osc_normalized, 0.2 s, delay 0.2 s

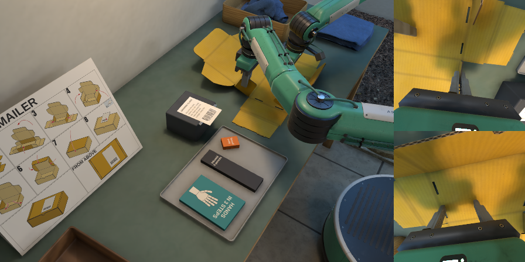R 650 6 16, 13 0 -99, -3 100 0, 69. L 721 174 58, 5 0 -100, -3 100 0, 3. Base. Camera 335 1044 838, 37 -56 -74, -82 -57 1

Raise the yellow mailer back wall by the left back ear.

[0.000, 0.000, 0.000, 0.000, 0.000, 0.000, -0.27, -0.084, 0.000, -0.012, -0.005, -0.099, 0.011, 0.93, 0.000, 0.000, 0.000]
